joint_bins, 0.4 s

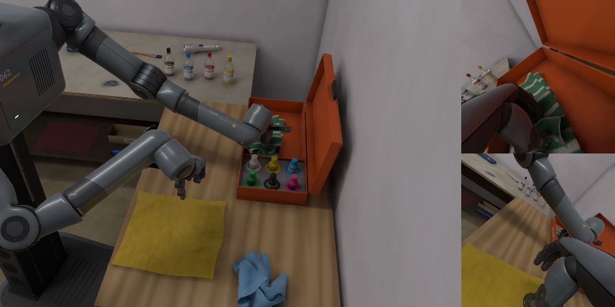R joints 40 27 -43 100 69 -74 -32, 520 36 136, 0 1 -100, 1 100 1, 52, tips 17 12 123, 27 81 124, 6 81 125, -13 40 66. L joints 44 17 -15 35 -9 -85 112, 660 409 21, 8 1 -100, 16 -99 0, 21, tips 17 -29 122, 25 -67 124, 6 -66 123, -13 -41 59. Torso joints 713. Base. Camera 850 -742 1027, -20 71 -67, 95 30 4

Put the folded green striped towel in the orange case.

127 129 128 129 128 128 128 139 128 128 128 128 128 128 128 128 128 128 128 128 124 130 131 142 126 119 124 63 128 129 128 128 128 129 128 128 128 128 129 130 128 128 128 128
